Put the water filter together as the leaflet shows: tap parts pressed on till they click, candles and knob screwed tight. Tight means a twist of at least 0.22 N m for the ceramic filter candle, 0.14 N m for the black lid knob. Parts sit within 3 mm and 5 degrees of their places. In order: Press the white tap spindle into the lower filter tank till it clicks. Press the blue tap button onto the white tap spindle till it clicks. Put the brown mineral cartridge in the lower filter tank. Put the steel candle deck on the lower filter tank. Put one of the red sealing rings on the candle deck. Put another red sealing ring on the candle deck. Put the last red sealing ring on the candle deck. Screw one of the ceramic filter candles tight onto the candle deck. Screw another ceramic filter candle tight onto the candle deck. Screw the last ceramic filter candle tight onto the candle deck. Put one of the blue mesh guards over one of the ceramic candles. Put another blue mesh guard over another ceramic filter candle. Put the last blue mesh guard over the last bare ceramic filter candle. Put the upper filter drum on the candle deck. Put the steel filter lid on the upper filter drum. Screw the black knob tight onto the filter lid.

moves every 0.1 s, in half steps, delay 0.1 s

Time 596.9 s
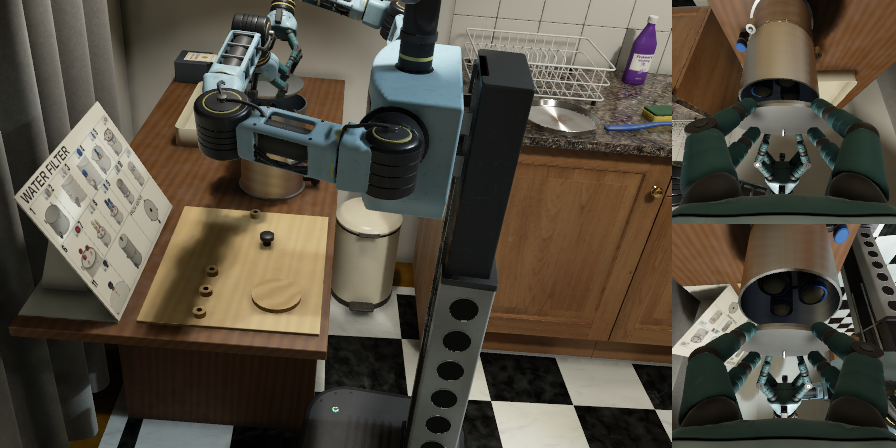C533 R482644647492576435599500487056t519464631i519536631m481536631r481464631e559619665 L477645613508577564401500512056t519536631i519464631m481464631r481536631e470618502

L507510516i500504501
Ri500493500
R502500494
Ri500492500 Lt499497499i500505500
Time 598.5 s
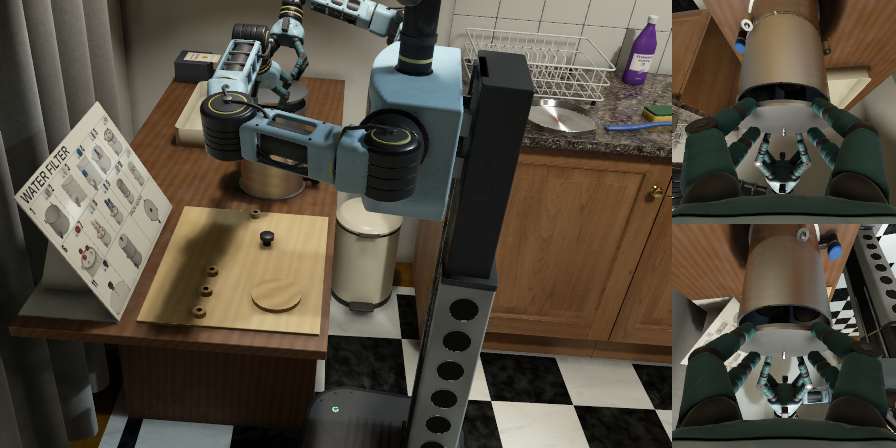C533 R485651651489576436599500483056t518463631i519536631m481536631r481464631e563624664 L478651617511576564401500517056t519536631i519464631m481464631r481536631e471621506

R504528493 L507526501
R504524493 L506522500t499497500
R501520493t500505499i500494500 L504518501
hold
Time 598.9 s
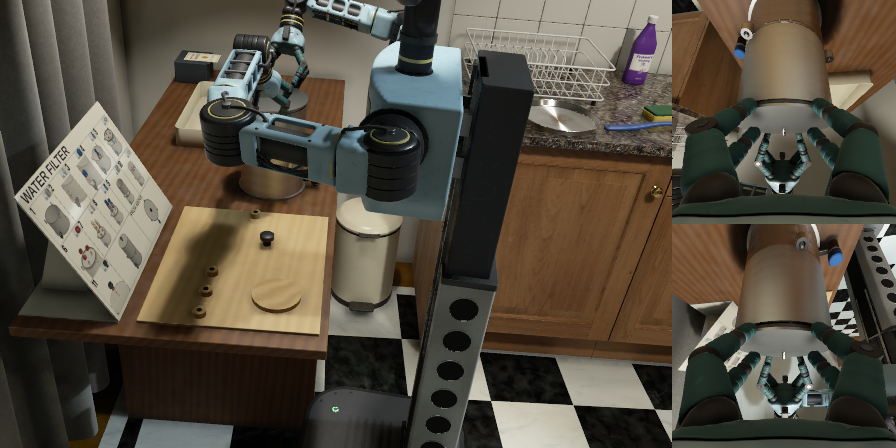C533 R485656651489576436598500483056t518463631i519536631m481536631r481464631e564625664 L479656617511576564401500517056t519536631i519464631m481464631r481536631e471623505

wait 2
Lt499497499
R502500494 L506500500
R504500498 L504500495
R505500507 L503500487
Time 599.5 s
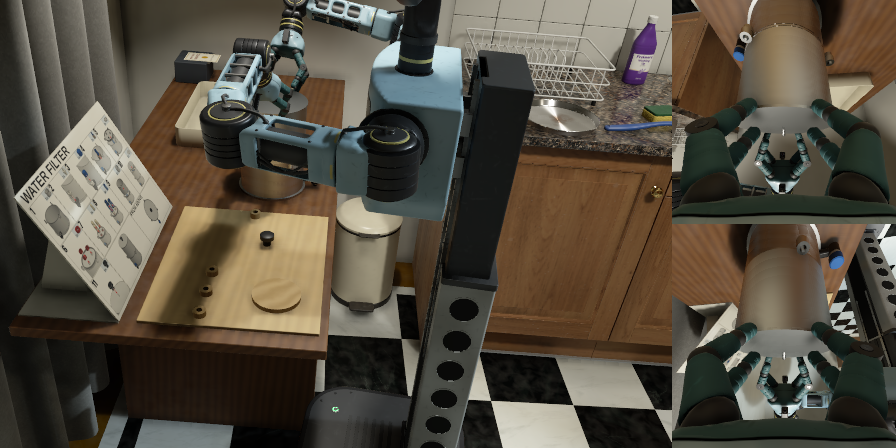C533 R485658651489576436599500483056t519465631i519536631m481536631r481464631e564625664 L479658617511576564401500517056t518536631i519464631m481464631r481536631e471624505

R505500512t500503500 L501498483t500496500i500504500
R506496515t500502501 L500496479t500497500
R505476510t500498500i500502500 L499478476t501501500i500498500
R503456497502496501500t500497500i500505500 L499458470497500500500t501503500i500496500
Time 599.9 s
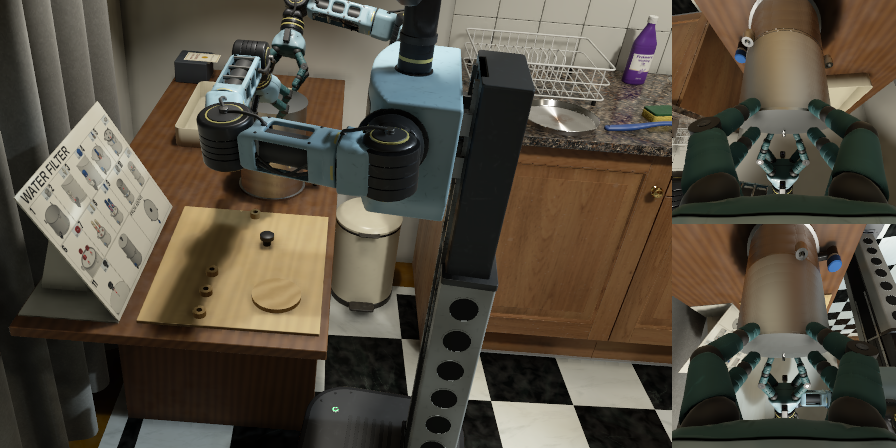C533 R486657654489576435599500483047t518468631i519530631m481536631r481464631e564625664 L478658615511576565401500517049t518533631i519468631m481464631r481536631e470624503

R501444464509486511500t500497500 L495448444493500502500
R501444428519470521500t500505500i500496500m500495500r500505500 L488450412487500502500
R502458389529454530500t500505500i500495500 L485460382482502503500
R502470365534442534500t500505500m500495500 L482470364479502503500
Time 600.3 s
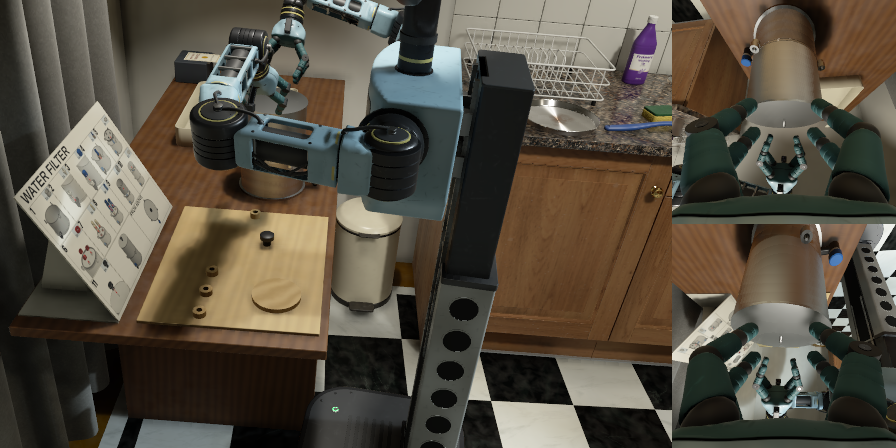C533 R485650648490579440599507493049t518468631i519532631m481534631r481466631e564624664 L477650605510578562401499516055t519536631i519464631m481464631r481536631e468620497

R500484348537434537500t500503500i500497500m500495500r500505500 L480478350477502502500
R501494341538428535500i500497500m500497500r500503500 L480484341475500502500
R502502337540424534500t500507499i500489498m500489498r500511498 L478488334473500504500
R502506334539420531500t500502500i500496500m500496500r500503500e420430498 L478490332473500504500
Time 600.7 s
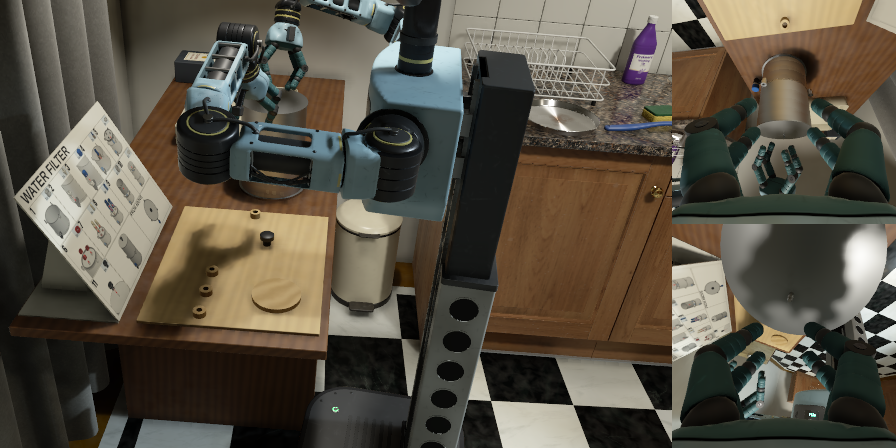C533 R485647624493589456592524533040t518472631i519528631m481529631r481470631e561621664 L473647581508585552401499517056t519536631i519464631m481464631r481536631e466616480

R502514334538418527500t500499500i500501500m500500501r500500501e397412489 L478494332473502504500
R502524337537418521500i500505501m500504501r500497501e377394472 L478494332472502502500
R503540342534420516500e361394450 L478496332472502502500
R503556348532422512500e351400429 L478496332472500502500
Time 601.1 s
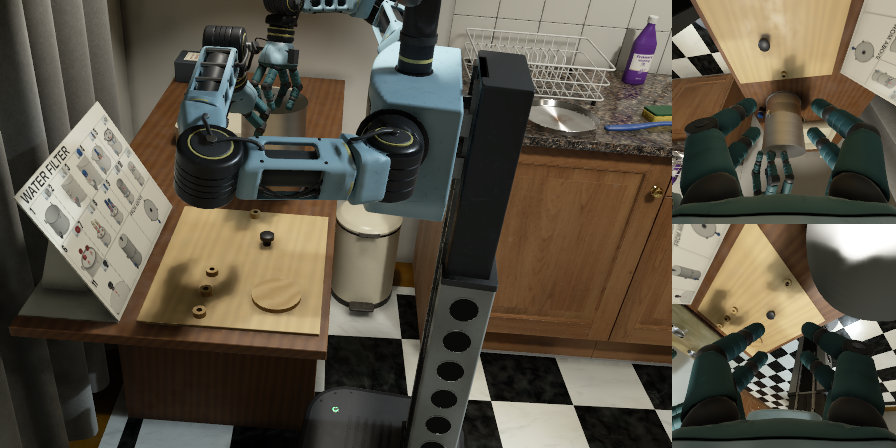C533 R484650598496597475563522575038t518472631i519527631m481527631r481473631e545608663 L468646554506592540401499517056t519536631i519464631m481464631r481536631e469615460

R504574362528428508500e351422410 L478498332472500502500
R504586378523436507500 L478498332472500502500
R503598398519446503500 L478498332472502502500
R503606416514456502500 L479498333472502502500
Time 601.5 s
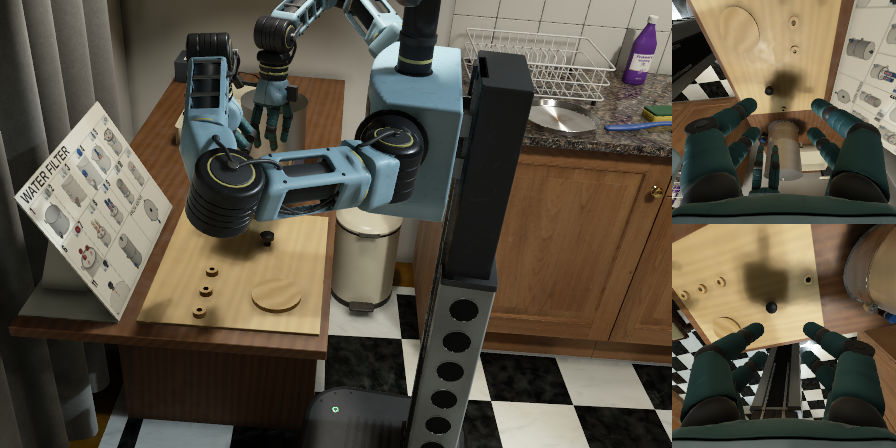C533 R484662576499600492528508596040t518472631i519528631m481528631r481472631e521593650 L464646526504596526401499517056t519536631i519464631m481464631r481536631e477614442

R502612436512466502500 L481498334472502502500
R504618451509474502500 L479498336473500504500
R504620467504482501500e435540437 L481498340473500504500
R504618477502488501500 L480498350475500502500
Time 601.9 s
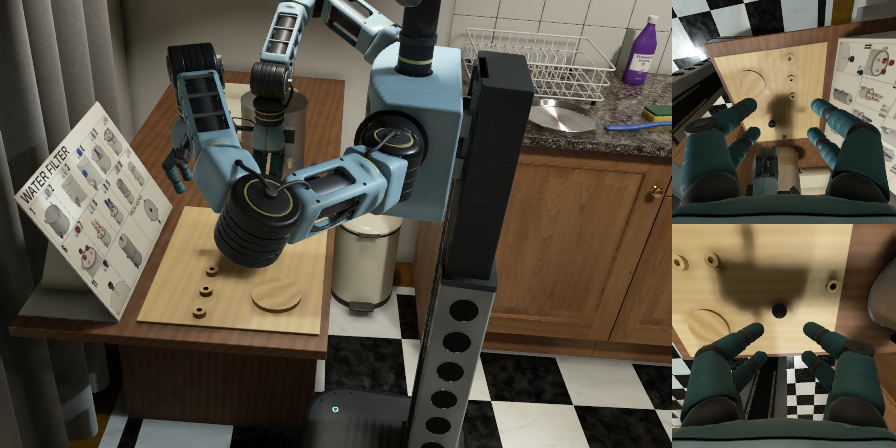C533 R483678567501600499510501599040t518472631i519528631m481528631r481472631e503595636 L460645502502599515402499517056t519536631i519464631m481464631r481536631e489615428

R503604487502492501500 L485498375477500502500
R502584494 L489498404483500501500
R503554500 L494498442487500502500
hold
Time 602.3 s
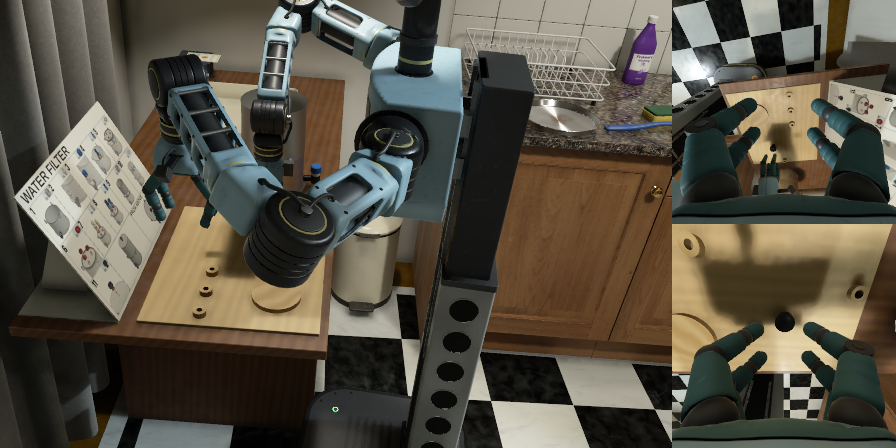C533 R484697563501600501504499600040t518472631i519528631m481528631r481472631e495602628 L456645478500600503401500517056t519536631i519464631m481464631r481536631e499616421

hold
hold
R502500501
hold
hold
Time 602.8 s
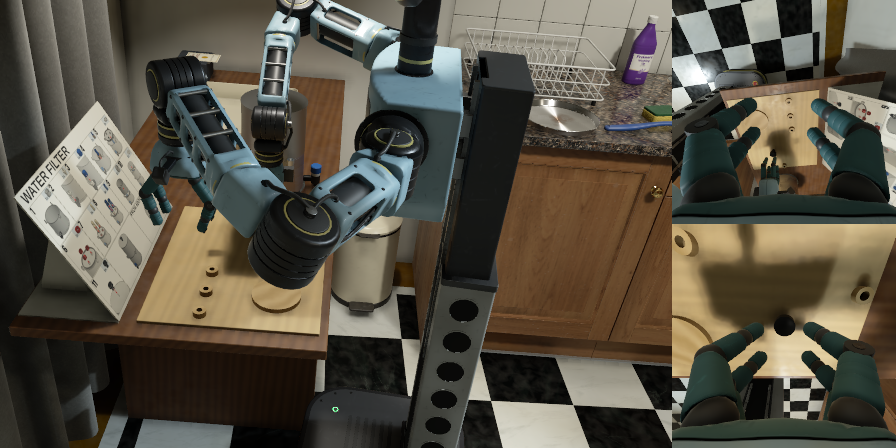C533 R484699563500600500504500600040t518472631i519528631m481528631r481472631e494604627 L456645476500600500402500517056t519536631i519464631m481464631r481536631e501616420

hold
R502500504 L503498505
hold
hold
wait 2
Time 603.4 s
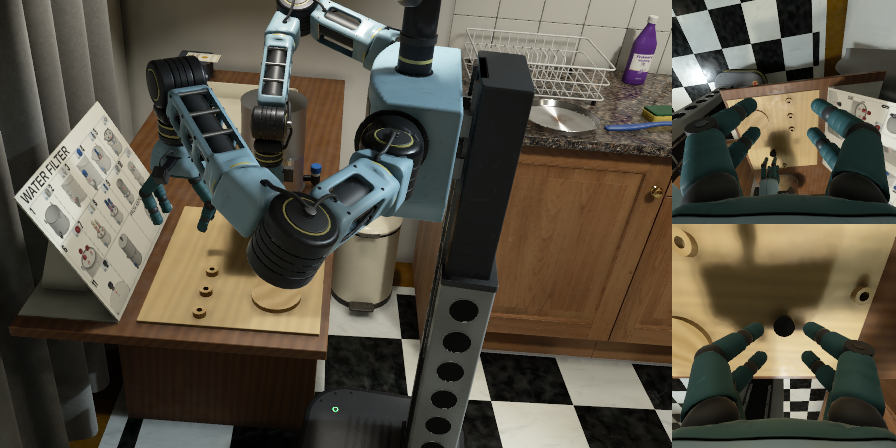C533 R483699564500600500504500600040t518472631i519528631m481528631r481472631e494604628 L456645476500600500402500517056t519536631i519464631m481464631r481536631e501616420

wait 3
R502500501
hold
Rt500503500i500496500m500496500r500503500
R502514501t500502500i500496499m500496499r500504499
R502532501i500498500m500498500r500502500
R502548501t500502500i500497499m500496499r500503499
R502556501i500499500m500499500r500501500
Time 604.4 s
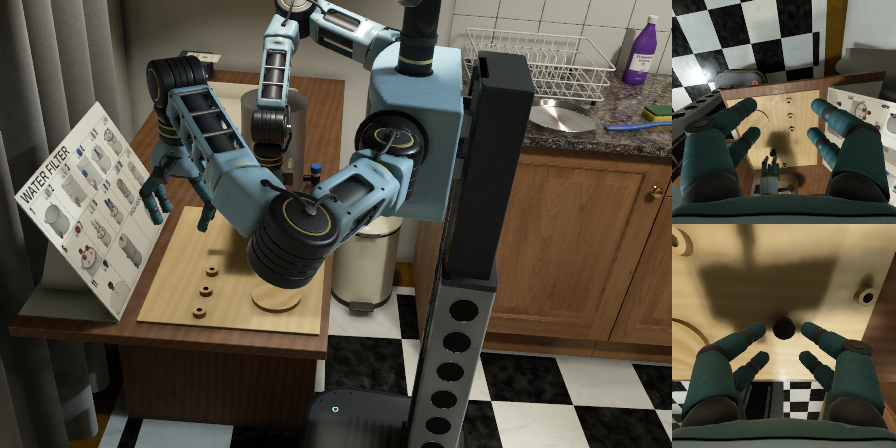C533 R483702563500600500504500600035t518474631i519525631m481526631r481475631e494605627 L456645476500600500402500517056t519536631i519464631m481464631r481536631e501616420

R503552503t500502500i500496500m500496500r500503500
R502544501i500500501m500500501r500500501
R502528501t500502500i500497500m500496500r500503500
Rt500500501i500501500m500501500r500499500
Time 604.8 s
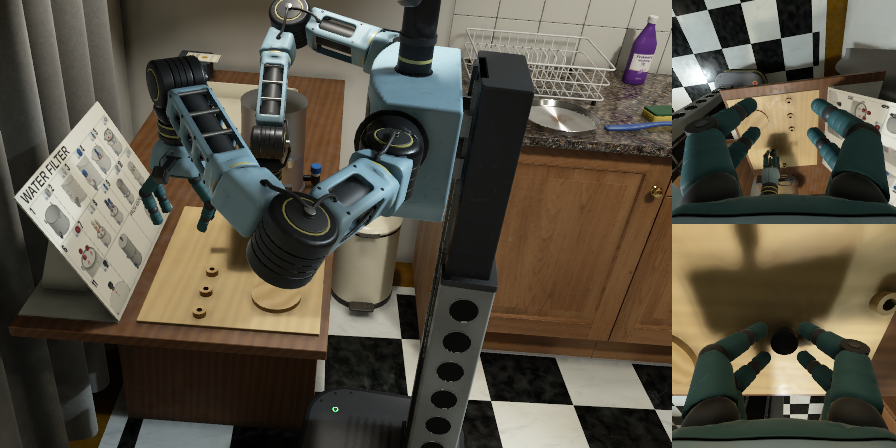C533 R483711563501600500504499600031t518476631i519523631m481523631r481476631e492610625 L456645476500600500402500517056t519536631i519464631m481464631r481536631e500616420

Ri500501500
Rt500503500i500497500m500497500r500503500
Rt500506499i500495500m500495500
hold
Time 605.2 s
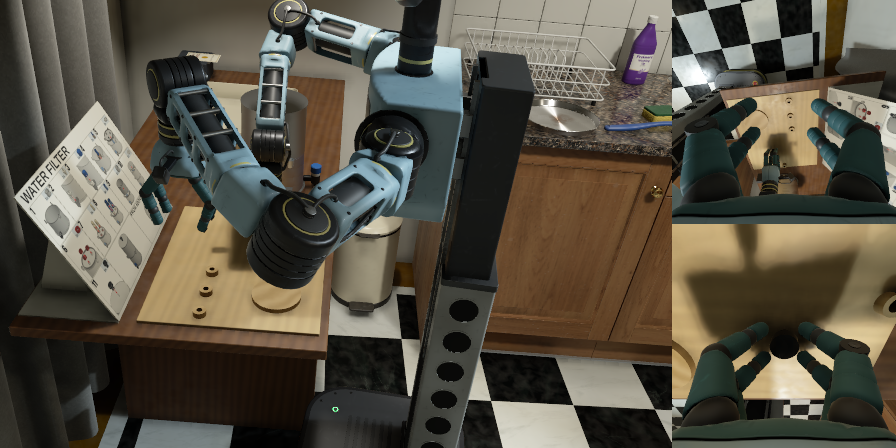C533 R483712563500600500504500600030t518476631i519523631m481523631r481477631e491612625 L456645476500600500402500517056t519536631i519464631m481464631r481536631e501616420

Rt500505500i500495500m500495500r500504500
Rt500504500i500495500m500495500r500504500
Rt500504500m500495500r500504500
Rt500504500i500495500m500495500r500504500
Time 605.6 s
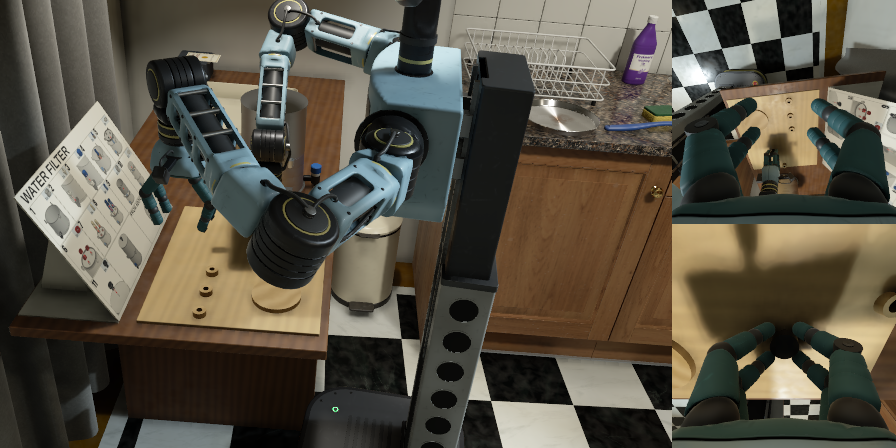C533 R483712563500600500504500600016t518484631i519516631m481516631r481482631e491612625 L456645476500600500402500517056t519536631i519464631m481464631r481536631e501616420

Rt500504500i500495500m500495500r500504500
Rt500504500m500495500r500504500
Rt500505500i500495500m500501500r500504500
Rt500505500i500501500r500499500
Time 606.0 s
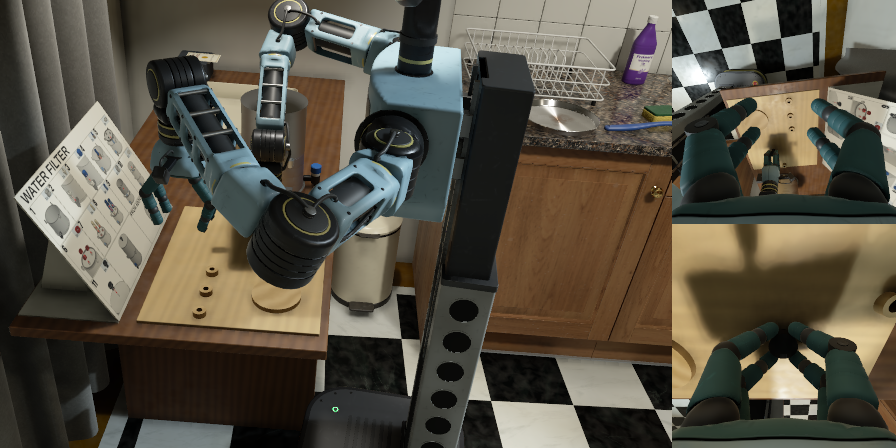C533 R483712563500600500504500600009t519487631i519512631m481513632r481485631e491612625 L456645476500600500402500517056t519536631i519464631m481464631r481536631e501616420

Rt500506500i500501500
Rt500506499
R503500503i500498499m500498499r500501500
Rt500504497i500492497m500493497r500506498
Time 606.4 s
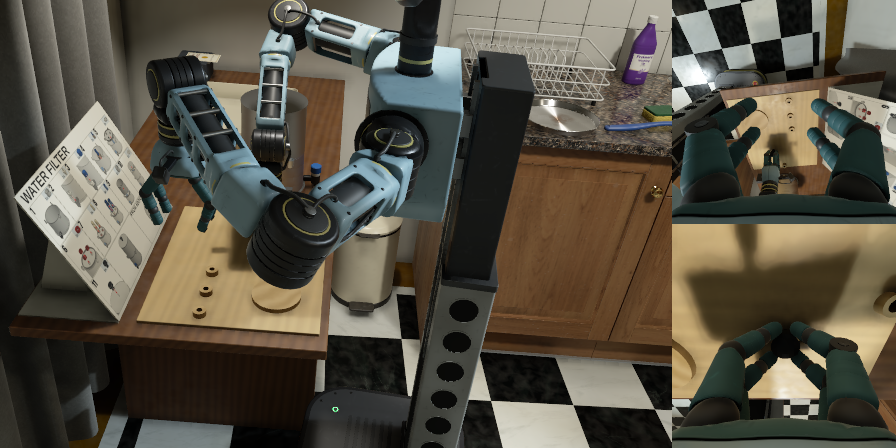C533 R483712563500600500504500600007t519491632i519514632m481515632r481485631e491611625 L456645476500600500402500517056t519536631i519464631m481464631r481536631e501616420

R503490503t500507496i500487495m500488495r500511496 L504500511501496498500t500495500i500505500m500505500r500495500
R502468501 L507500532507490498500
R500436503t500505498i500492497m500491497r500506498e514458514 L509502563514480496500t500495500i500505500m500505500r500495500
R502406507500496500500t500502500i500497499m500494498r500504499e525442526 L514502598521470491500t500495500i500505500m500505500r500495500
